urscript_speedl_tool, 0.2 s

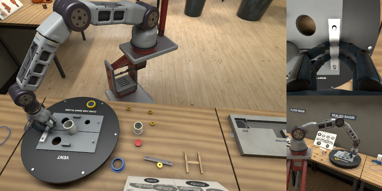R -471 752 424, 0 100 -2, -100 0 4, 20, tips 19 -17 147, 18 19 146, -18 18 146, -18 -18 146. Base. Camera 836, 2 75 66, 100 -3 0

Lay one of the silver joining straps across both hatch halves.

speedl(in_tool([0.000, 0.000, 0.000, 0.00, 0.00, 0.00]), a=5)
rq_move(213)
set_thumb([0.000, -0.025, 0.008])
set_index([0.000, 0.035, 0.010])
set_middle([0.000, 0.033, 0.008])
set_ring([0.000, -0.033, 0.008])
set_base([0.000, 0.000, 0.00])
